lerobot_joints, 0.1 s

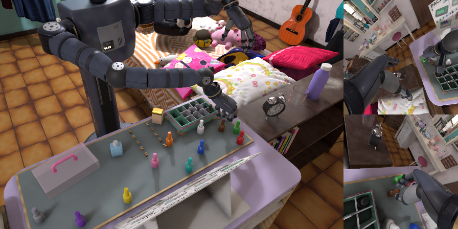R joints 82 -11 -86 44 66 -54 25, 657 172 87, 0 0 -100, 82 58 0, 15, tips 15 31 124, 24 62 126, 7 61 126, -10 40 66, -21 39 60. L joints 90 57 -55 102 72 -97 38, 553 302 339, 0 0 -100, -100 0 0, 96, tips 15 12 123, 21 -106 124, 4 -106 125, -13 -107 122, -28 -104 102. Torso joints 683. Base. Camera 1075 -532 831, -53 51 -68, 67 74 3
{"right_j1.pos": 81.6, "right_j2.pos": -11.1, "right_j3.pos": -86.1, "right_j4.pos": 43.9, "right_j5.pos": 65.8, "right_j6.pos": -53.6, "right_j7.pos": 24.6, "right_grip.pos": 16, "right_thumb_x.pos": 15.0, "right_thumb_y.pos": 31.3, "right_thumb_z.pos": 124.5, "right_index_x.pos": 24.0, "right_index_y.pos": 61.6, "right_index_z.pos": 125.7, "right_middle_x.pos": 6.6, "right_middle_y.pos": 61.4, "right_middle_z.pos": 125.9, "right_ring_x.pos": -9.7, "right_ring_y.pos": 40.1, "right_ring_z.pos": 66.2, "right_little_x.pos": -21.3, "right_little_y.pos": 39.0, "right_little_z.pos": 59.6, "left_j1.pos": 90.2, "left_j2.pos": 56.8, "left_j3.pos": -54.7, "left_j4.pos": 102.2, "left_j5.pos": 71.9, "left_j6.pos": -97.0, "left_j7.pos": 38.2, "left_grip.pos": 100, "left_thumb_x.pos": 15.1, "left_thumb_y.pos": 12.0, "left_thumb_z.pos": 123.1, "left_index_x.pos": 21.1, "left_index_y.pos": -105.7, "left_index_z.pos": 124.2, "left_middle_x.pos": 4.0, "left_middle_y.pos": -106.2, "left_middle_z.pos": 125.3, "left_ring_x.pos": -12.5, "left_ring_y.pos": -106.9, "left_ring_z.pos": 121.5, "left_little_x.pos": -28.1, "left_little_y.pos": -104.4, "left_little_z.pos": 102.2, "t1.pos": 682.8, "forward.pos": 0.0, "left.pos": 0.0, "turn_left.pos": 0.0}

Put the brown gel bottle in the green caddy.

{"right_j1.pos": 80.6, "right_j2.pos": -11.2, "right_j3.pos": -86.3, "right_j4.pos": 43.4, "right_j5.pos": 65.2, "right_j6.pos": -52.6, "right_j7.pos": 24.5, "right_grip.pos": 6, "right_thumb_x.pos": 15.0, "right_thumb_y.pos": 36.2, "right_thumb_z.pos": 124.5, "right_index_x.pos": 24.0, "right_index_y.pos": 55.7, "right_index_z.pos": 125.7, "right_middle_x.pos": 6.6, "right_middle_y.pos": 55.0, "right_middle_z.pos": 125.4, "right_ring_x.pos": -9.7, "right_ring_y.pos": 40.2, "right_ring_z.pos": 65.6, "right_little_x.pos": -20.8, "right_little_y.pos": 39.0, "right_little_z.pos": 58.7, "left_j1.pos": 90.2, "left_j2.pos": 56.9, "left_j3.pos": -54.7, "left_j4.pos": 102.3, "left_j5.pos": 71.9, "left_j6.pos": -97.1, "left_j7.pos": 38.2, "left_grip.pos": 100, "left_thumb_x.pos": 15.1, "left_thumb_y.pos": 12.0, "left_thumb_z.pos": 123.1, "left_index_x.pos": 21.1, "left_index_y.pos": -105.7, "left_index_z.pos": 124.2, "left_middle_x.pos": 4.0, "left_middle_y.pos": -106.2, "left_middle_z.pos": 125.3, "left_ring_x.pos": -12.5, "left_ring_y.pos": -106.9, "left_ring_z.pos": 121.5, "left_little_x.pos": -28.1, "left_little_y.pos": -104.4, "left_little_z.pos": 102.2, "t1.pos": 682.9, "forward.pos": 0.2, "left.pos": 0.0, "turn_left.pos": 0.0}
